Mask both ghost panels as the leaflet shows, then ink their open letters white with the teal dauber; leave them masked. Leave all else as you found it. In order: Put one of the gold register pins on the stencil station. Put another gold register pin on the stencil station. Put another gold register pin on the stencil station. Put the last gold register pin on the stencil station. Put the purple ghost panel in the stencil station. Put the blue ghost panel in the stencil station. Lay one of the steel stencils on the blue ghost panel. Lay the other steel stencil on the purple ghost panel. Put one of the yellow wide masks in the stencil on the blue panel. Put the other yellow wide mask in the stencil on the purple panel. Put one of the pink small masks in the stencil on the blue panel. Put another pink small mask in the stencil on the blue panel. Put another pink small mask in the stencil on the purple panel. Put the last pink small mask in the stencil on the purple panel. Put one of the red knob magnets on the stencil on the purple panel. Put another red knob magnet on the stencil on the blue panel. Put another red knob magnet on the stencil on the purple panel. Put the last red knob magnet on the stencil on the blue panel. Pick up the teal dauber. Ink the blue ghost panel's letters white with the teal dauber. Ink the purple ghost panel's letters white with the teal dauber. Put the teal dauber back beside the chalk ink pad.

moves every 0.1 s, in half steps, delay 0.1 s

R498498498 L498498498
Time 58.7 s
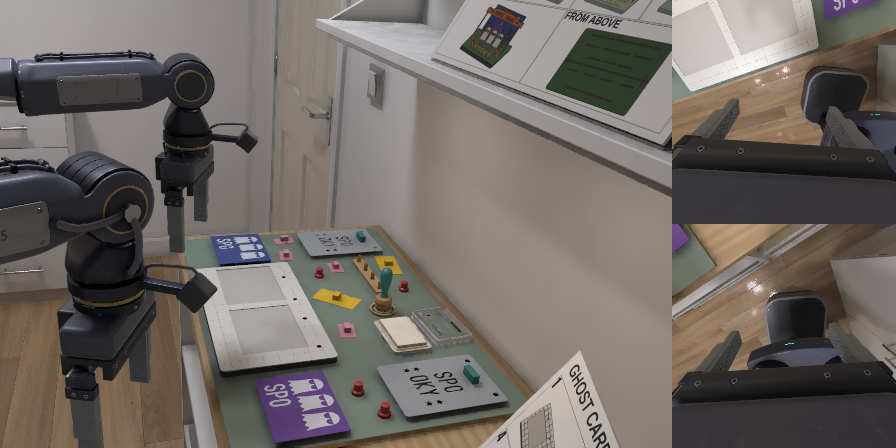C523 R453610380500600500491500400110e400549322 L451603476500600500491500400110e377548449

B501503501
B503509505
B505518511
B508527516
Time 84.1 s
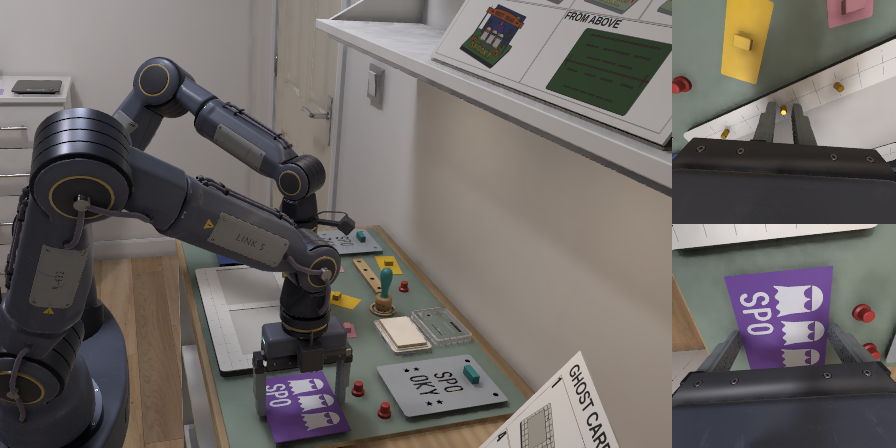C523 R497652440501600500595499531107e439553405 L490649514500600500479500402024e425562548

hold
hold
R498498502500500500490
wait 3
R498482502 L498478502500502500540
R494466510 L494460510500506500540
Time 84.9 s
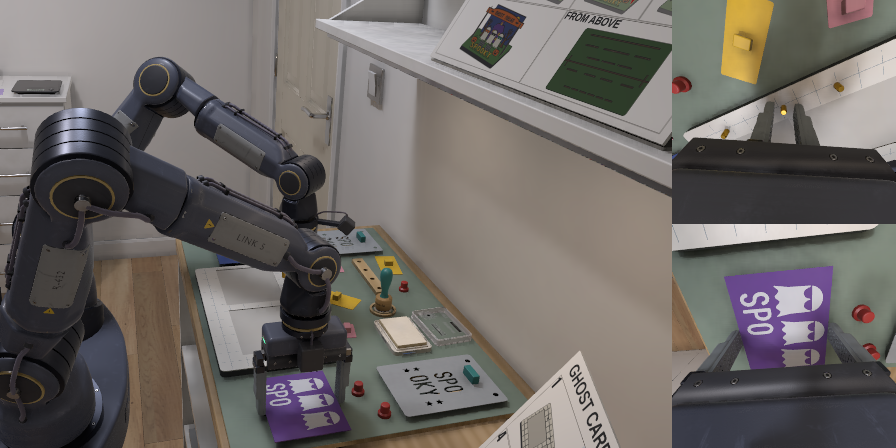C523 R497650440500600500595500531107e438553405 L491647515500600500479500402024e424562548

R484464538 L474464540500522500540
R473472570 L451480576500540500540
R467480590 L441490596500550500540
R463488596 L437496599500554500540
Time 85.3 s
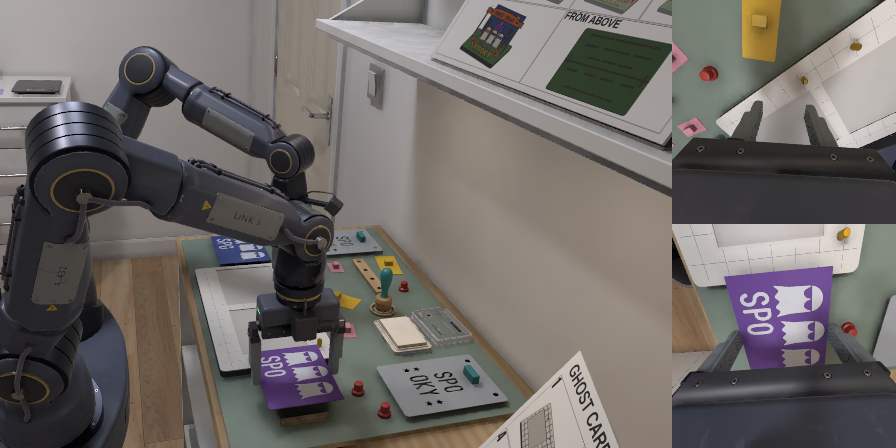C523 R494645451501600500595499531107e437552406 L484642526500600500458500409059e417559553

R463492596 L437500599500554500540
R463492598 L435500601500554500529
R463492598 L437500599502554500500
R465494592 L439502597502552500500
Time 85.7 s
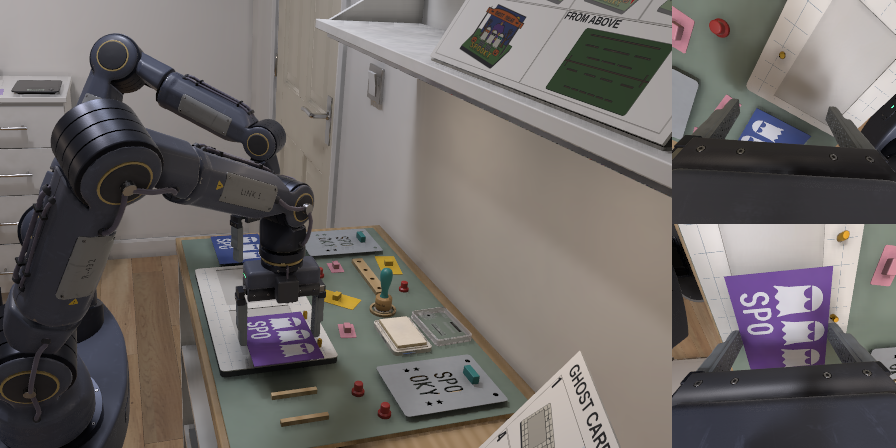C523 R486643473501600500595499531107e443553413 L470642548501600499425500433110e400555563

R471508576 L443504590500548502500
R480520558 L451508576500542502500
R488528532 L466516552502532500500
R496526508 L482520526502522500500
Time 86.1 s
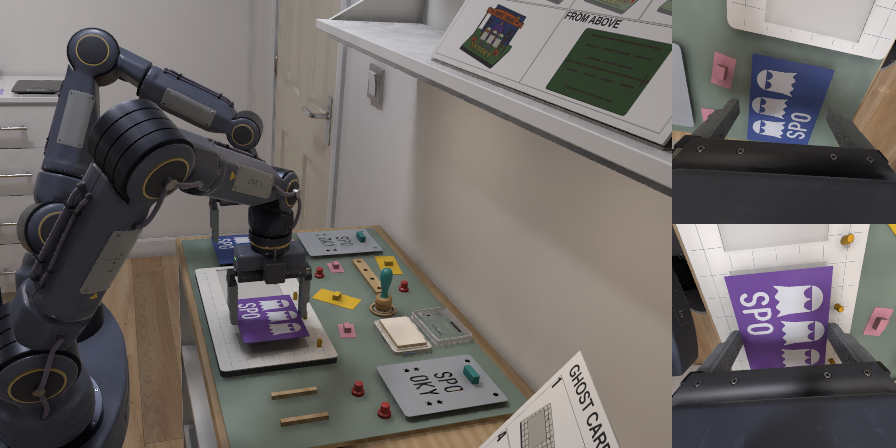C523 R480645488501600500595500531107e449554423 L459644567500600499407500462110e387554565

R498518498 L490512510
hold
hold
L500498498500500500500
hold
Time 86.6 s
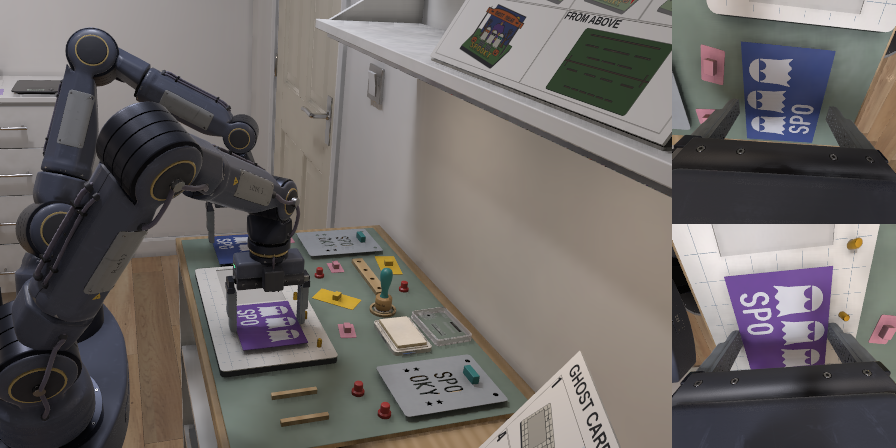C523 R480649488501600500595499531107e451555424 L457646569500600500405500469110e386554566

hold
hold
R500498498
L500500498
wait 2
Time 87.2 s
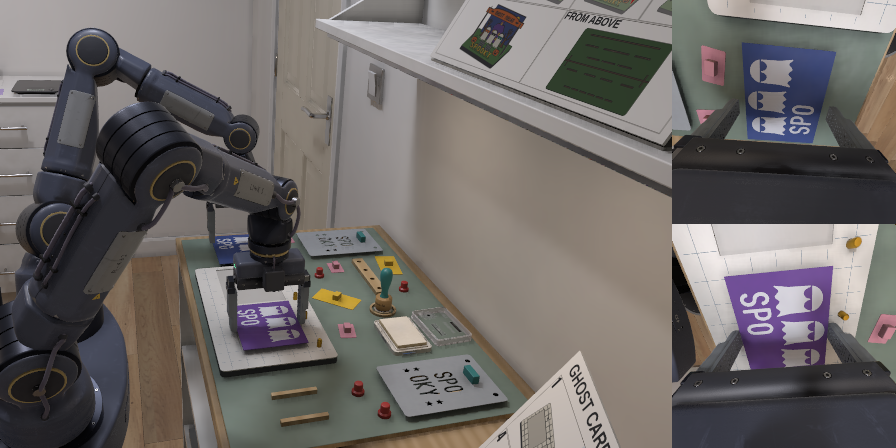C523 R480649488501600500595499531107e451555424 L457646569500600500405500469110e387554566

R498498498 L498498498
hold
R498500498 L498504498
R498504496 L498514498
R498506496e508506496 L496520498
R498504498 L498518500
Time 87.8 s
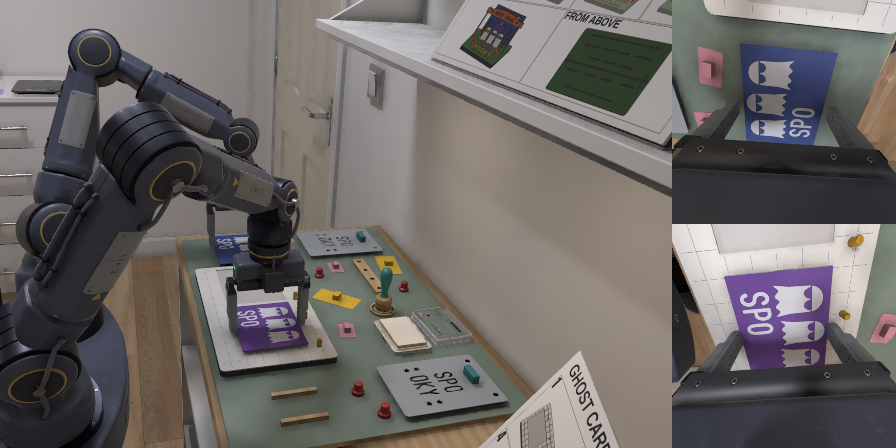C523 R480649488501600500595499531107e451556424 L457649569500600500405500469110e387555567

R498502500 L498514500
R498502500 L498508498
L498504498
hold
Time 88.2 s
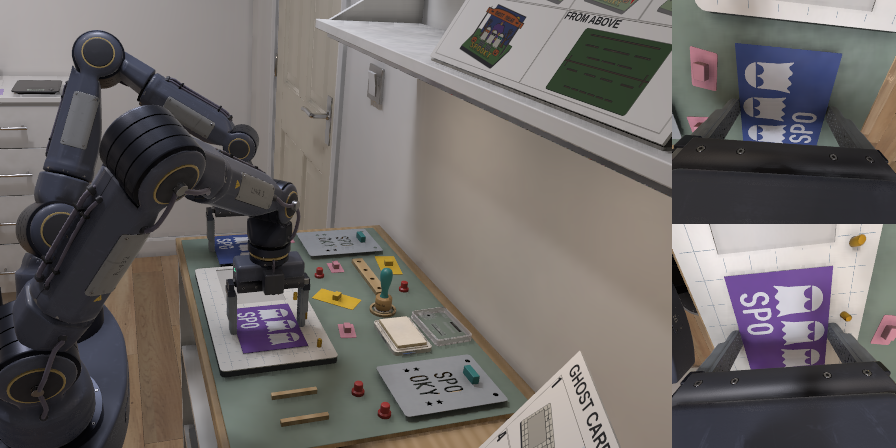C523 R480650488501600500595499531107e452556424 L457652569500600500405500469110e388555567

hold
hold
R498500498500500500510 L498498498500500500490
hold
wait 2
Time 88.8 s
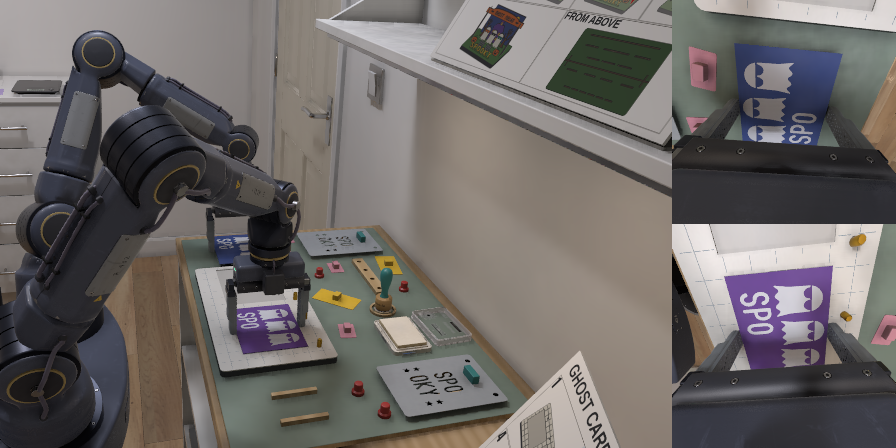C523 R480650488500600500595500531110e452556424 L457652569500600500405500469110e388555567

hold
hold
hold
L500498500500500500490
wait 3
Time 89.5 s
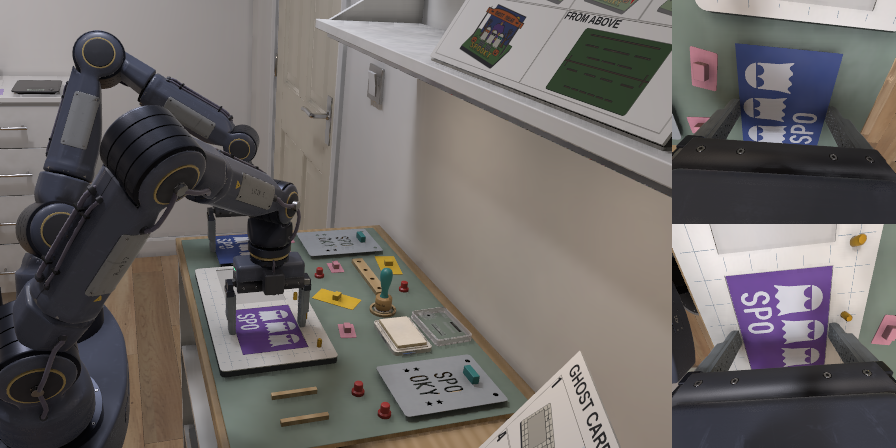C523 R480650488500600500595500531110e452556424 L457652569500600500405500469107e389555567

R498480498 L498486498
R504460496500504498500 L498472496
R536454488502522498500 L502462484
R572464479504542498500 L506458468
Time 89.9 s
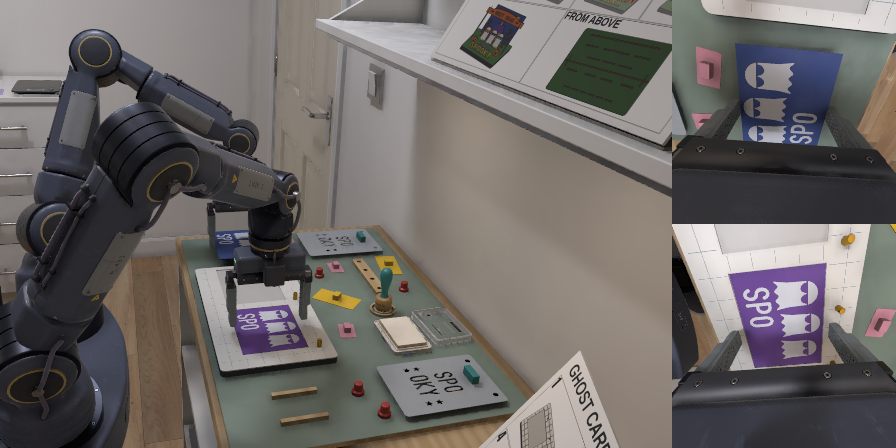C523 R482645487501600500596499527110e450555423 L457648568500600500405500469107e387555567

R596482469506554498500 L512470444
R606494465506558498500 L519484424
R610498463506558496500 L519494416
R612498465504558496500 L519496416e530506500
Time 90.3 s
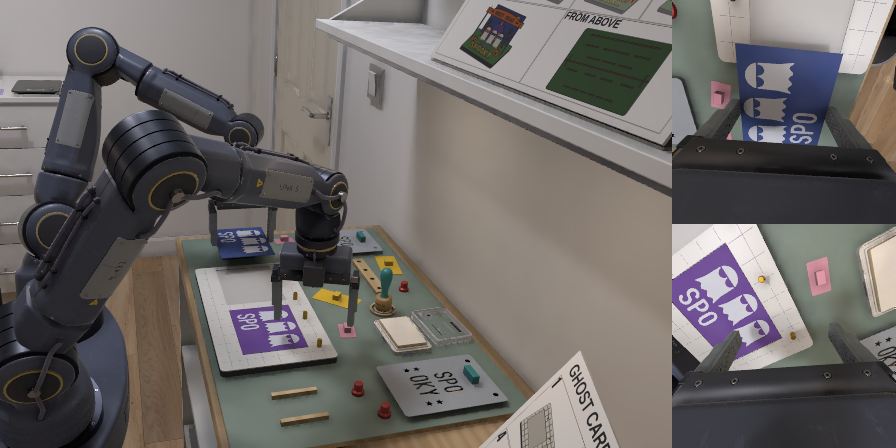C523 R503641481503600503599498487110e453557422 L461642555500600500405500469107e388553564

R610498465504558496500 L519496416
R610500465506560496500 L521496416
R608500465506558496500 L519498418
R610498465506558496500 L517502426
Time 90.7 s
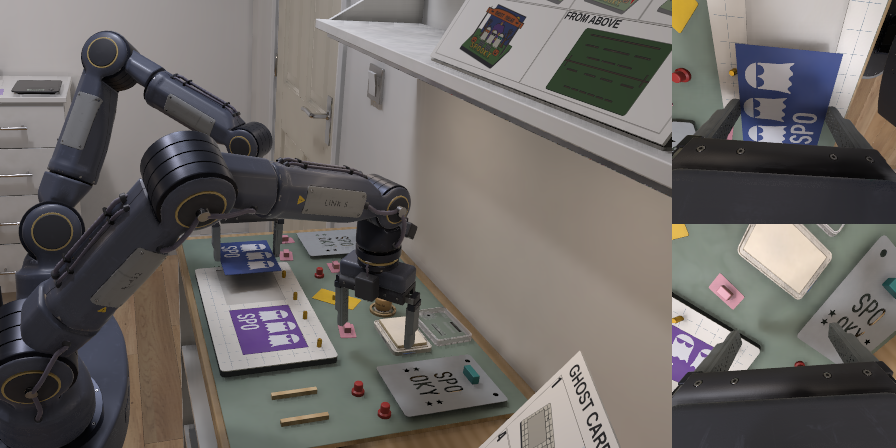C523 R528641473506600505583498444110e461563425 L465642537499600500405500469107e396555563

R610498465504558496500 L512514444
R606500465504556496500 L506526466
R598504469504552496500 L500528484
R586508473504546496500 L498524496
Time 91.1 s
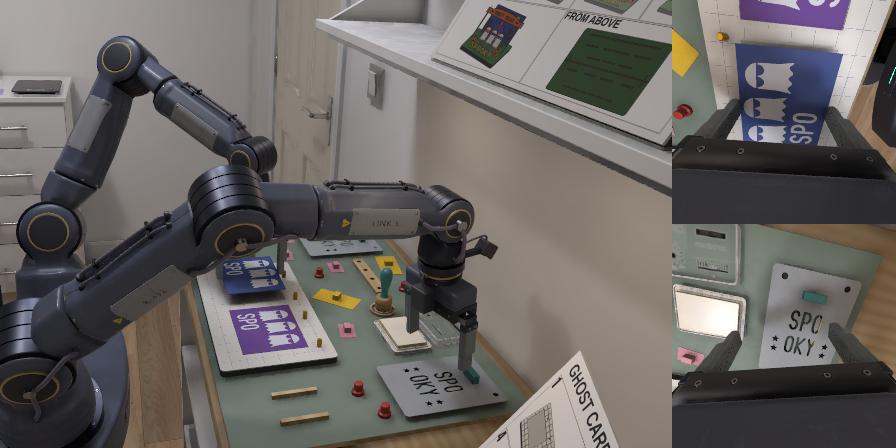C523 R555641465511599505548499412110e476578433 L468647526499600500405499469107e405557561

R556514482504534496500 L498512502
R528518488502522496500
R510510494500510498500
R502504500
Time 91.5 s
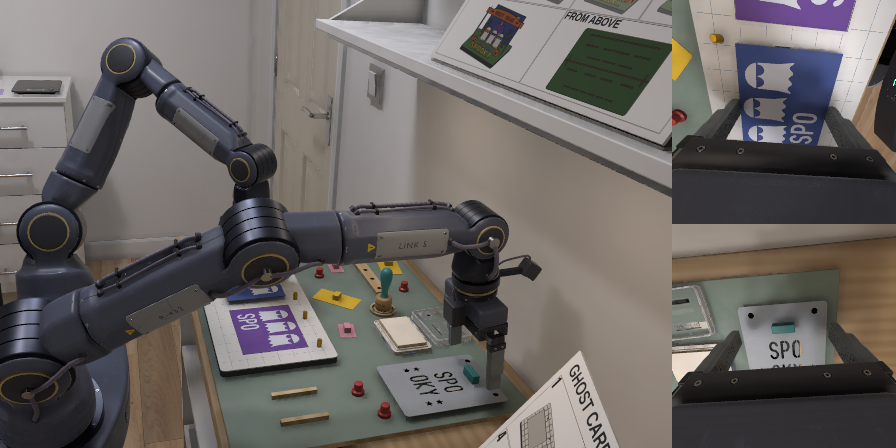C523 R564645462513599504530500405110e481586436 L468648526500600500405500469107e406557561

hold
hold
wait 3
R496496502 L498500500
hold
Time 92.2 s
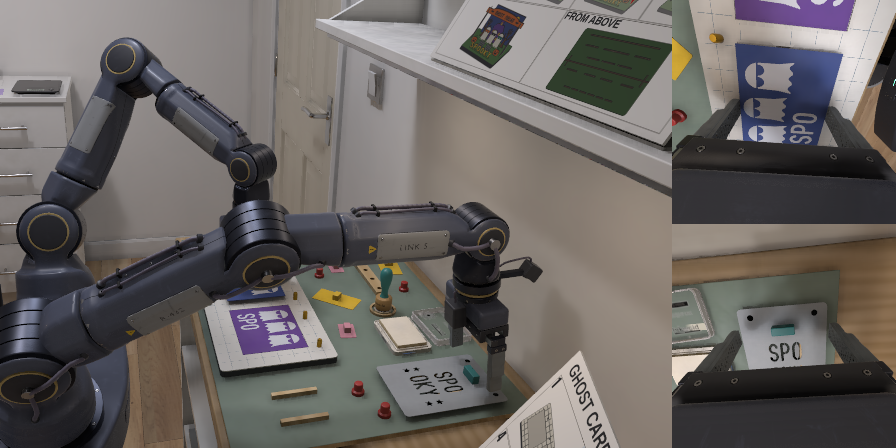C523 R564645462513599504531500405110e481587436 L468648526500600500405500469107e406557561

hold
hold
L498500500
L498504500
L498506500
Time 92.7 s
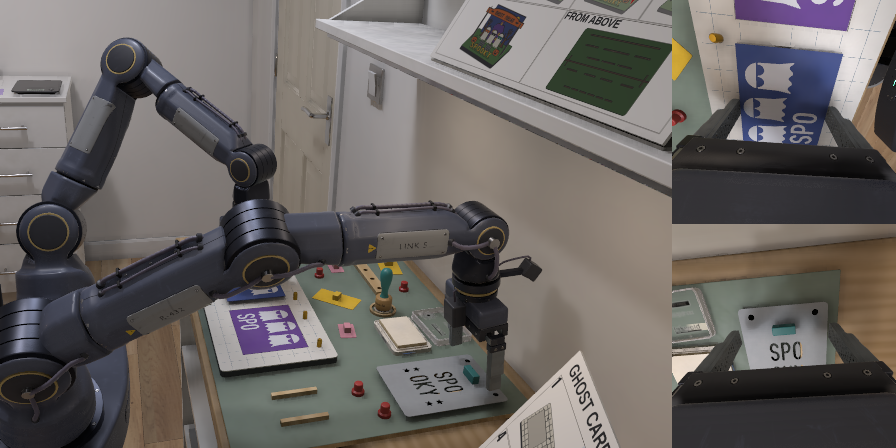C523 R564645462513599504531500405110e481586436 L468649526500600500405500469107e406557561

L498504500
L498502500
hold
hold
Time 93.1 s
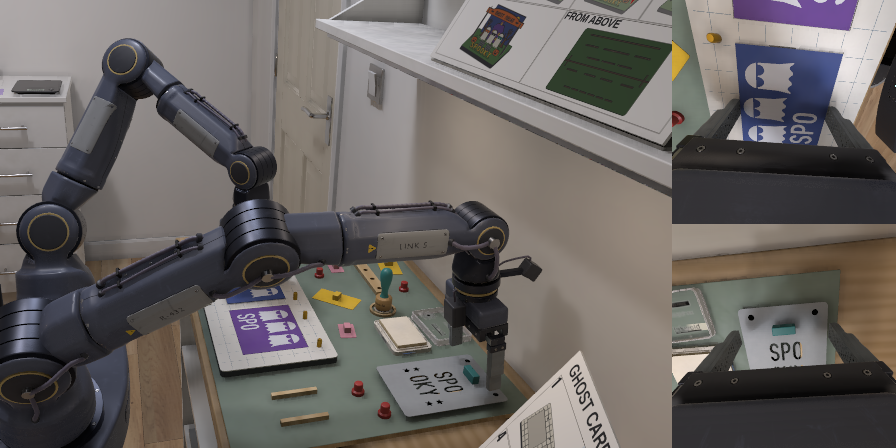C523 R564645462513599504531500405110e481586436 L468650526500600500405500469107e406557561

L498500498500500500510
hold
hold
hold
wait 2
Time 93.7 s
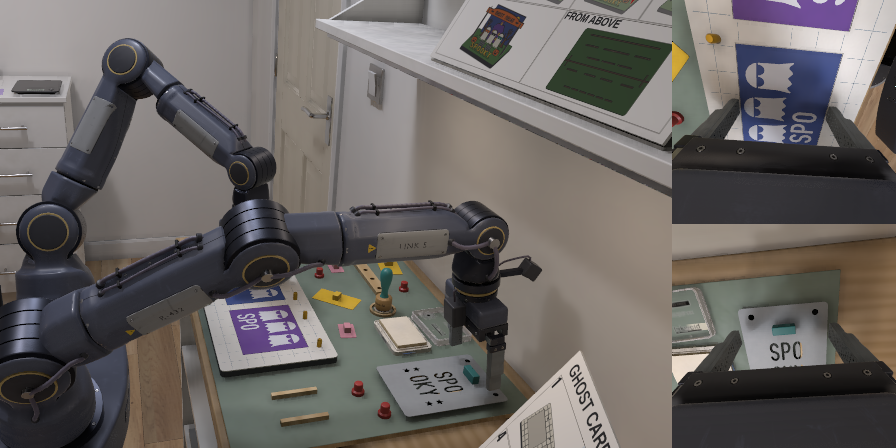C523 R564645462513599504531500405110e481586436 L468650526500600500405500469110e406557561

L498476500500500500460
L504454506500494498460
L530454536498472494460
L559468569496450492500
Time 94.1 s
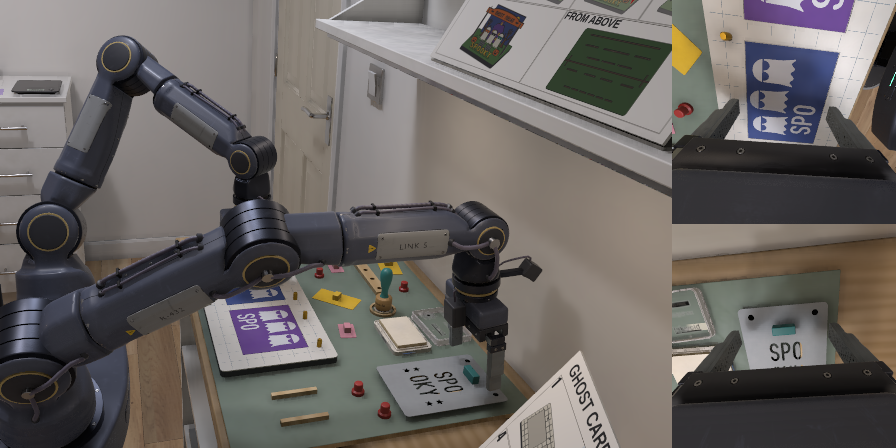C523 R564645462513599504531500405110e481586436 L469644527501600500406501465110e404556560

L579484589494438490460
R498500500 L583496595494436488460
L585498599494432488470
L585498599494432488500
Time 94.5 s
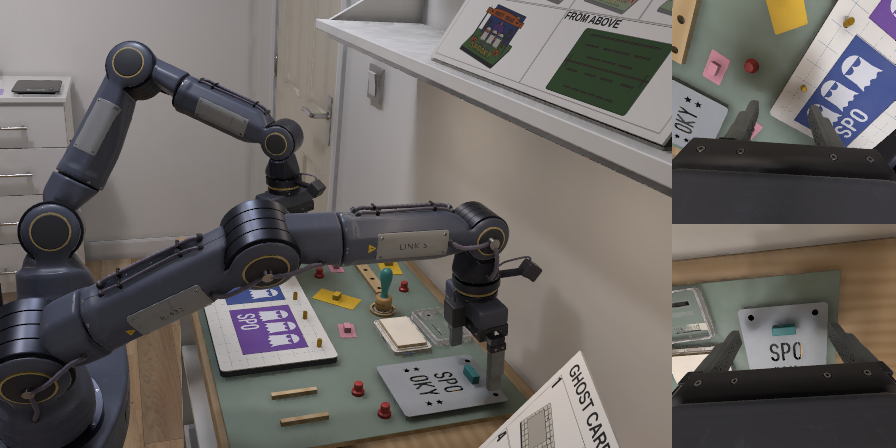C523 R564645462513599504531500405110e481586436 L487641547509600498433504426055e407558563

L585498599496434488500
L585498599496434488500
L583498597496434488500
L583498597496434486500
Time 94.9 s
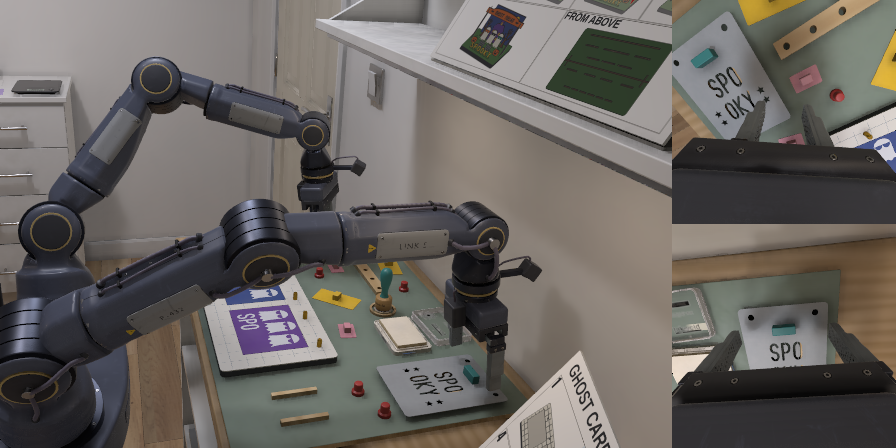C523 R564645462513599504531500405110e481586436 L506641569518598500478504402046e417565565

L577502589496440488500
L569506583496444488500
L548514556498458492500
L528520530498472494500
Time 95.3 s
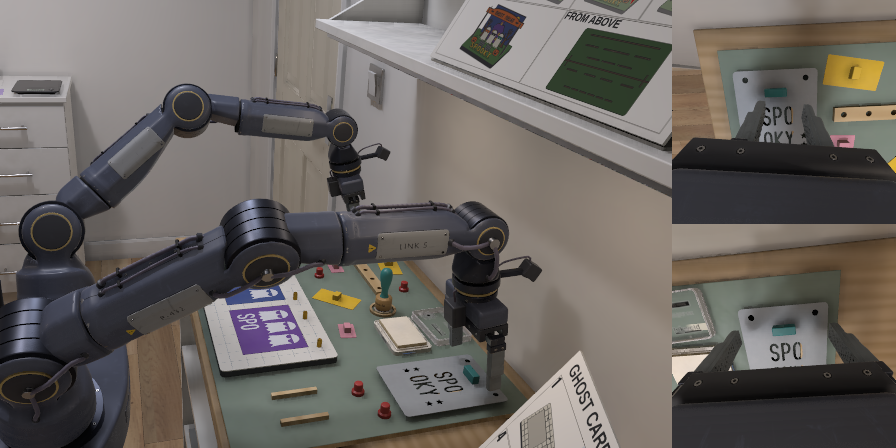C523 R564645462513599504531500405110e481586436 L522642588524597506522501402046e430577566

L512514510500486496500
hold
hold
hold
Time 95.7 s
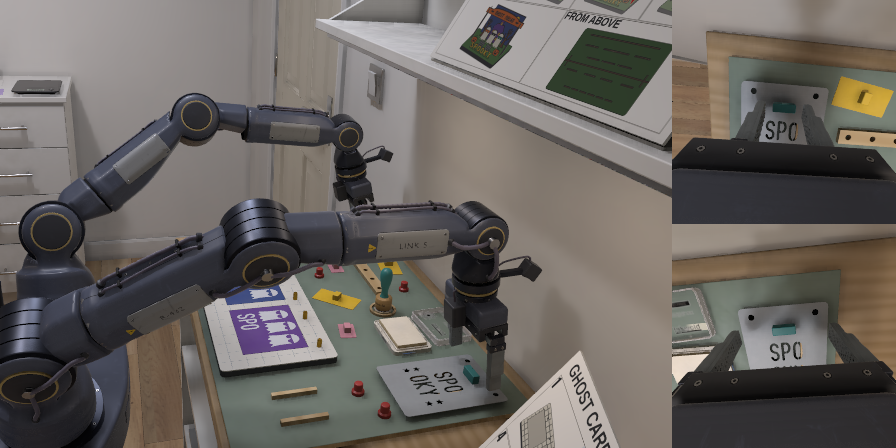C523 R564645462513599504531500405110e481586436 L524644590525597508531500405046e434581566

hold
hold
L498510500
L498522498
L498524498
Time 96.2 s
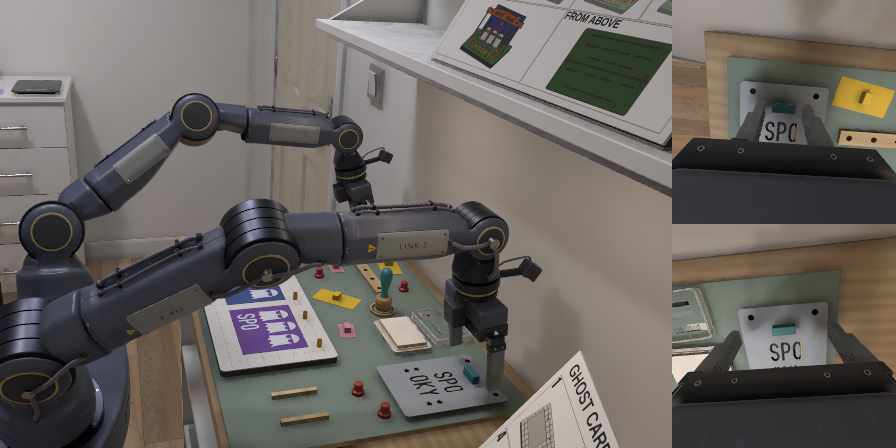C523 R564645462513599504531500405110e481586436 L524646590525597508531500405046e434581566

L498516500
L498510500
L498506500
hold
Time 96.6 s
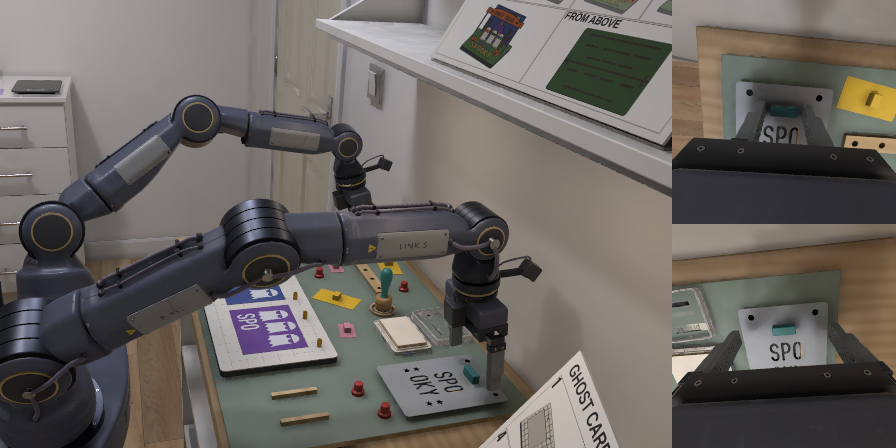C523 R564645462513599504531500405110e481586436 L524650590525597508531500405046e434582566

hold
hold
L498498498500500500476
hold
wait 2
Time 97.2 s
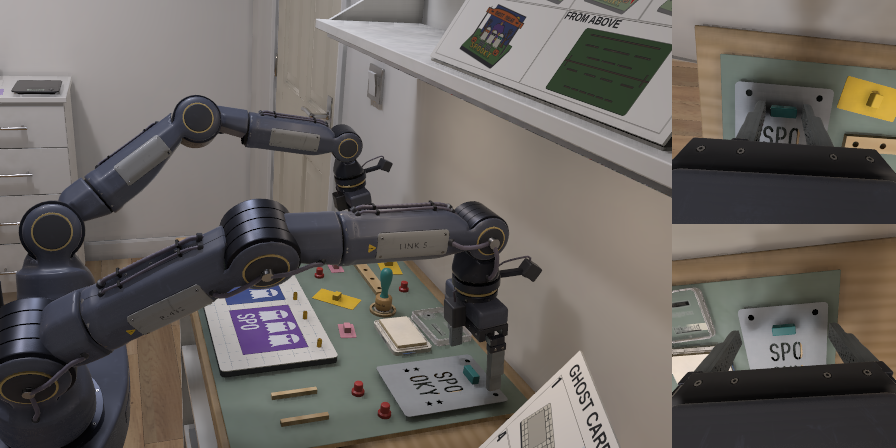C523 R564645462513599504531500405110e481586436 L524650590525597508531500405037e434582566

hold
hold
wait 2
L494480496e496500504
L488462484
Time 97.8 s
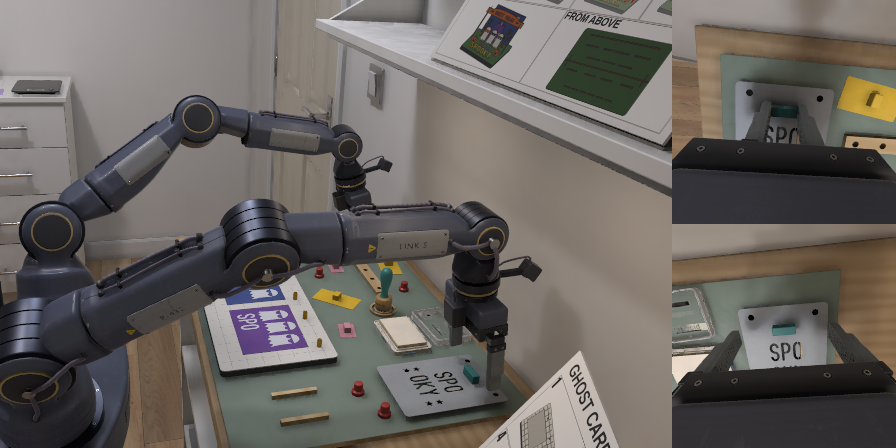C523 R564645462513599504531500405110e481586436 L524650590525597508531500405031e434582566

L468462454
L449474422
L439482405
L437490401
